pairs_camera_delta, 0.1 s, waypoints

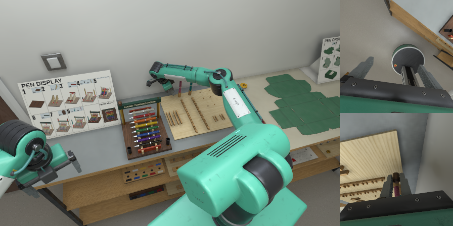R 18 -128 1266, 41 49 77, -29 -73 62, 17. L -324 195 593, -4 66 75, 78 -45 44, 110. Camera 915, 4 -66 -75

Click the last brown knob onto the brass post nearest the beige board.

R: position x=-5 y=-7 z=-27 rotation rx=-0.3 ry=-0.2 rz=+0.1 grip=-17 | L: position x=+0 y=+0 z=+0 rotation rx=+0.1 ry=+0.1 rz=+0.1
